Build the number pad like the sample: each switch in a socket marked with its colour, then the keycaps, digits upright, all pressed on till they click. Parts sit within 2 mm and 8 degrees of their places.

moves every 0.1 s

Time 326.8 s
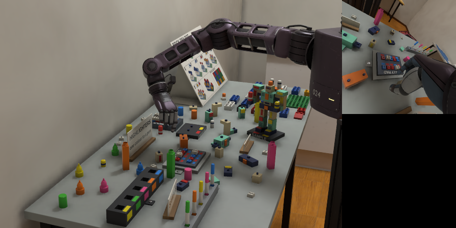C520 R500662654499600500551501414017t513518605i512560606m506536562r492534555l482533550e544590687

hold
B498499498
B489496491
B476491481
B463486471
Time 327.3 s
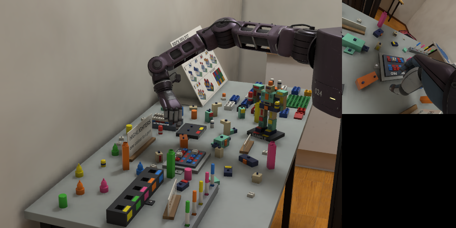C520 R504662660500600501549501413017t513518605i512560606m506536562r492534555l482533550e550590693

B453482463
B445479457
B443479456
B444480456
B449482460
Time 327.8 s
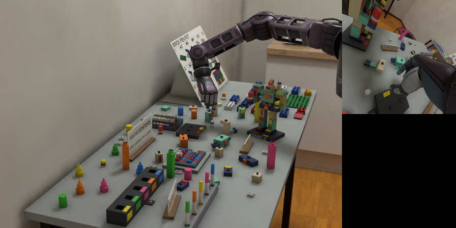C520 R542662705499600500533500406017t513518605i512560606m506536562r492534555l482533550e587590725

B456483465
B467487473
B479492483
R497501498500500499500
hold
